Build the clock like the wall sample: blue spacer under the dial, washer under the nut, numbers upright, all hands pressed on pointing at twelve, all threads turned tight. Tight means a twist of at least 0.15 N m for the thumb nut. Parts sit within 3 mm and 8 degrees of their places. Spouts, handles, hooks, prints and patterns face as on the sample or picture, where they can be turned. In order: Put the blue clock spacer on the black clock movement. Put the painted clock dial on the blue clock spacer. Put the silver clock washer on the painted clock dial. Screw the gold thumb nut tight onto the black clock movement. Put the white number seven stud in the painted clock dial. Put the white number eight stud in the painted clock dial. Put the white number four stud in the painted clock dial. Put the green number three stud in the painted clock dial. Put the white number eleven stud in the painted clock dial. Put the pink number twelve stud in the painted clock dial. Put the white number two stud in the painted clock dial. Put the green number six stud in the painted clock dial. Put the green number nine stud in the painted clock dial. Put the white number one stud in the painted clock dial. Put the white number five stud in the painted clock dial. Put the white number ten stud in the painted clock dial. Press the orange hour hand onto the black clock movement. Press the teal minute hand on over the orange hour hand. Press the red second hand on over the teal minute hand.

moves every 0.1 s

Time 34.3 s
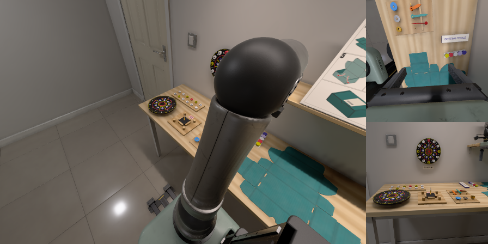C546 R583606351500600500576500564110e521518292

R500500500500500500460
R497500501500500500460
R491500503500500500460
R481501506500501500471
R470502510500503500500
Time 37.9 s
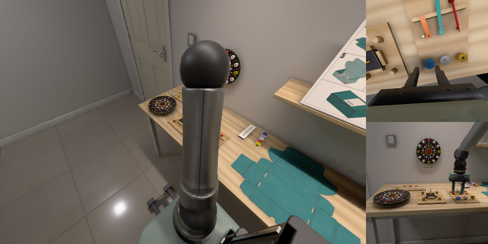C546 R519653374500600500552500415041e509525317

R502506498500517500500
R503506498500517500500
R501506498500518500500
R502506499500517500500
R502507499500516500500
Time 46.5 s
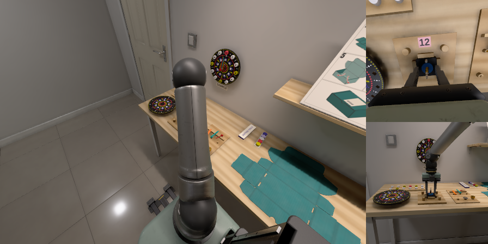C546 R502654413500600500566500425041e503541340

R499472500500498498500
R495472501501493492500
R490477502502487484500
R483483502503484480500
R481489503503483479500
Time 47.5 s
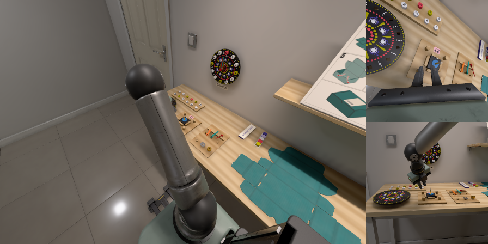C546 R484640416555579525582453467018e474541330

R474503506504482478500
R473504505503482478500e466518495
R473505506503482479500
R473506507504483479500
R472507506504482479500
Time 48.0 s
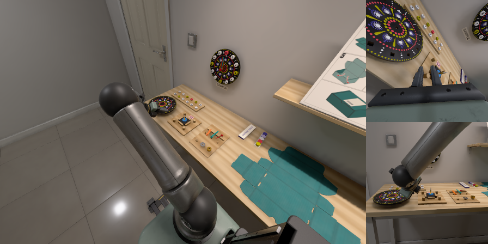C546 R469643420570550551564424489018e455552327

R472508506503482479500
R474509507503482479500
R473511507504482479500
R474512507504482479500
R475514507503482479500
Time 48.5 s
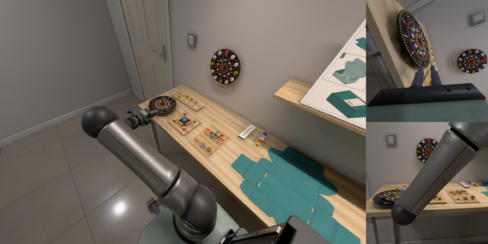C546 R454649424561520576530404501018e437568322

R478516507503483479500
R483515507503485482500
R488515506503487485500
R494512504502491490500
R497508503501495494500
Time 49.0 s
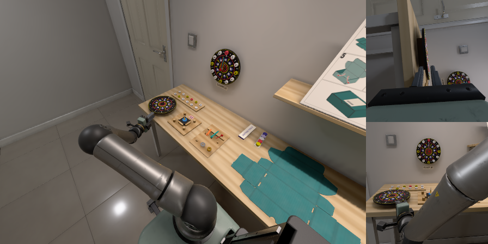C546 R447656427545501589502400500018e428585319

R499504502500497497500
hold
hold
hold
R502499504
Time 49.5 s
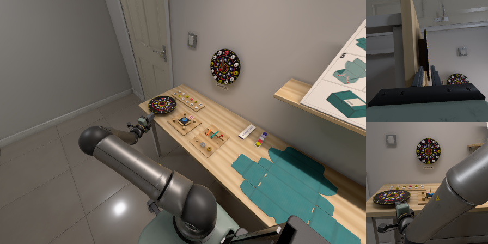C546 R447657428543500590500400500018e427586319

R503499508
R505500512
R507500515
R508500517
R507500516
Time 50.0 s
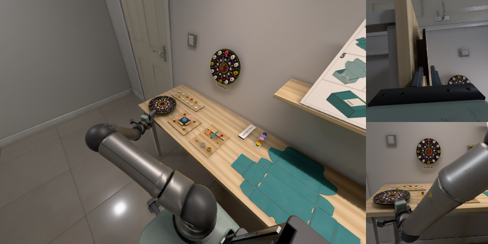C546 R451657436543500590500400500018e429588323

R506500512
R505500510
R502500506
hold
hold
R500500500500500500482
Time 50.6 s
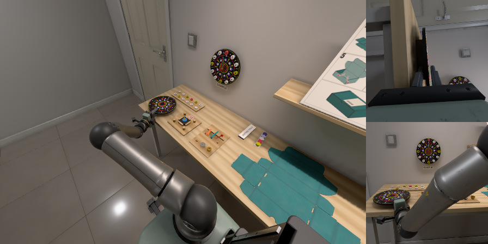C546 R452657439543500590500400500018e430589326

hold
hold
hold
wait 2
R501494500
R502486498500501500500
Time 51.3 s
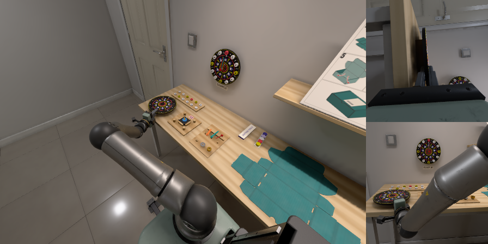C546 R452656439543501590500400501008e431588326

R507478492501504500500
R514475485501508500500
R522475477501512500500
R527478470501514499500
R530484466501515499500
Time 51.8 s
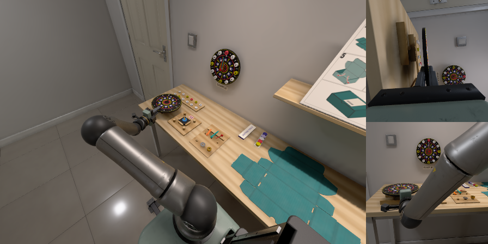C546 R461644429558501582500400501008e432576321

R532489466501517500500
R534494466501517500500
R534499466501517499500
R532501467501516499500
R529502471500515499500
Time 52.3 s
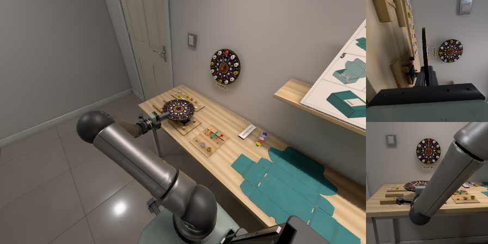C546 R478641412579500562501400500008e434570319

R522502479500511499500
R513501487501507499500
R506500494
R502500498
hold
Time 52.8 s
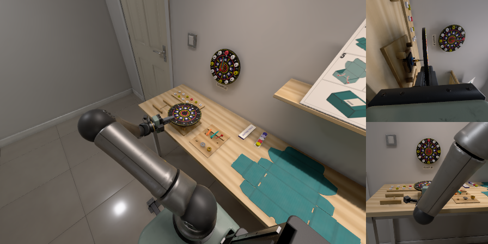C546 R486642403587500550500400500008e435569320

hold
hold
R500505500e501503504
R501510500e500507506
R501512501e497510504
R500511500
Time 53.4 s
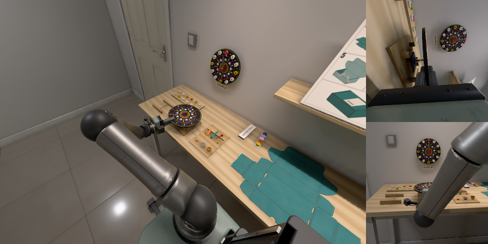C546 R486645403587500550500400500008e435572322

R500509500
R500506500
R500504500
R500503500
R500502500
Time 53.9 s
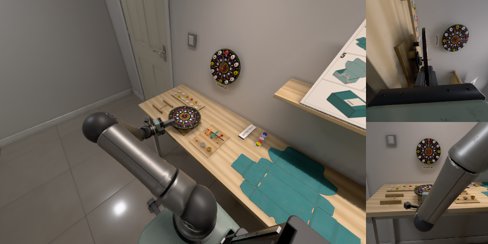C546 R486649403587500550500400500008e434575323

hold
hold
hold
R500504500
R500509500
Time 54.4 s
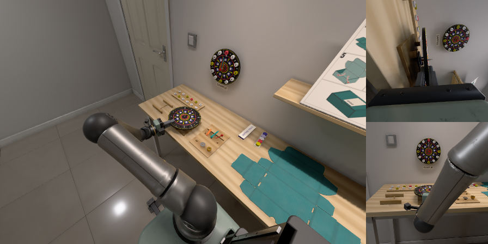C546 R486651403587500550500400500008e434575323

R500511500
R500509500
R500506500
hold
hold
hold
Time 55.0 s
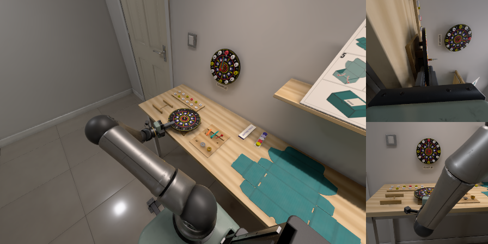C546 R486654403587500550500400500008e433579324

R500500500500500500510
hold
hold
hold
R498500499
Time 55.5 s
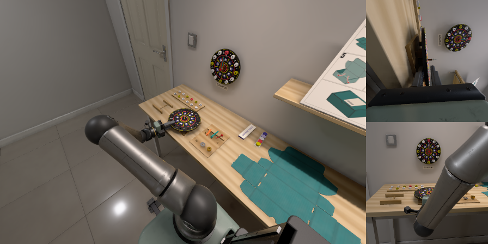C546 R486654404587500550500400500018e433579324

R495500497
R490500493
R484500490
R481500489
R480500488
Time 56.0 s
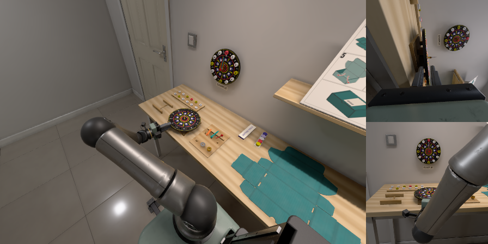C546 R479654400587500550500400500018e431579321

R483500490
R487500493
R493500495500500501500
R495499496500501503500
R498497494499503507500
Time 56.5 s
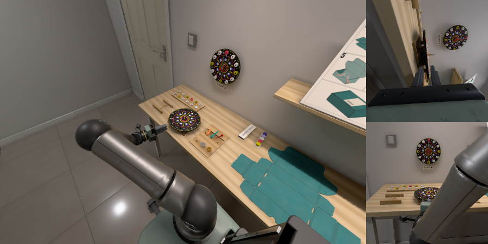C546 R473654396587502549503400500018e430577318

R502497490499505511500
R509496486498507516500
R517496483498509521500
R525496482498511524500
R530496481498511525500
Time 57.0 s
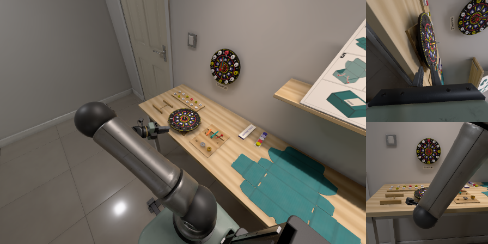C546 R480652388587533536535406500018e441558318

R533497481497511525500
R535497481497511524500
R536498483498511524500
R537498483498511525500
R538498482497511525521
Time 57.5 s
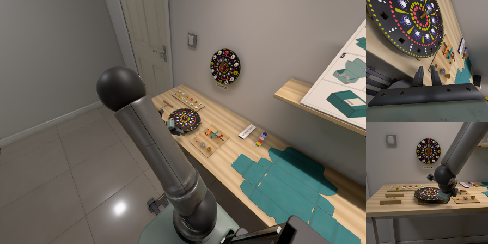C546 R497651378571568520570429492018e468535316

R538499483497511525500
R537500484498511525500
R537500484498511525500
R535502485497510524500
R532504487497510523500
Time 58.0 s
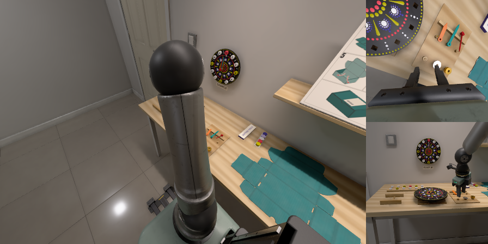C546 R519651368529596504593473475039e498523310

R526505490498509520500
R520506492498508517500
R512507495498505513500
R506507498499503508500
R502506499
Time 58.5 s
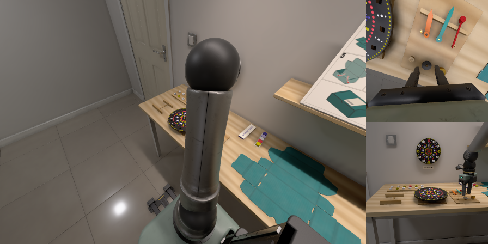C546 R528654364501600500593499464039e512523312

R501505500
R500504500500500500500
hold
hold
hold
R499503500
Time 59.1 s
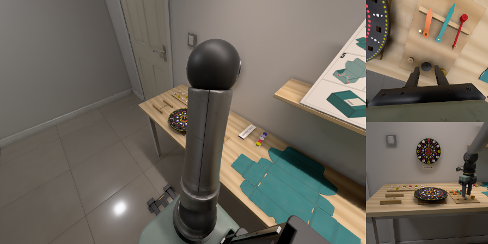C546 R529656364500600500593500463039e512524314

R499507500
R499509500
R500508500
R500505500
R500502500
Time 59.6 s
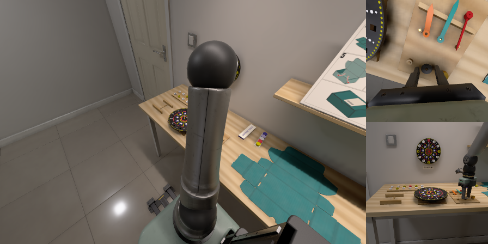C546 R528660364500600500593500464039e513525317

R500501500
R500501500500500500461
hold
hold
hold
R500499500
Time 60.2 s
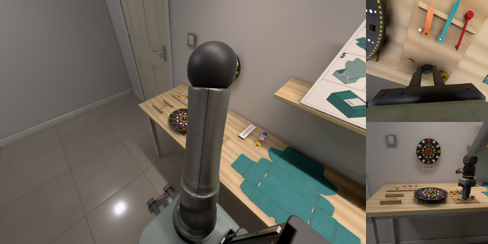C546 R528660364500600500593500464027e513526317

R500495500
R500491500
R500484500
R500477500
R500470500
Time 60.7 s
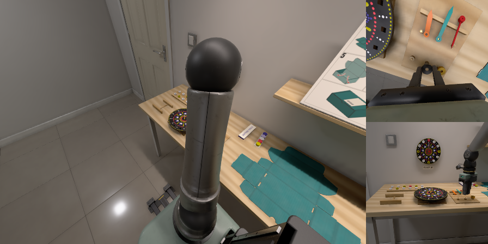C546 R528651364500600500593500464027e512523311

R500469500
R500476500
R500485500
R500493500
hold
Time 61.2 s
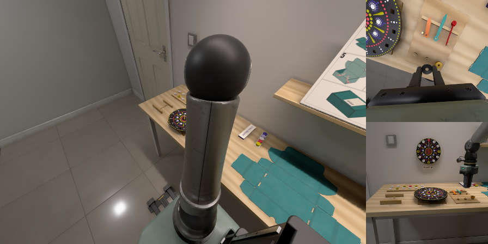C546 R528642364500600500593500464027e511520302

hold
hold
B506500500
B517500500
B530501500
B540501500
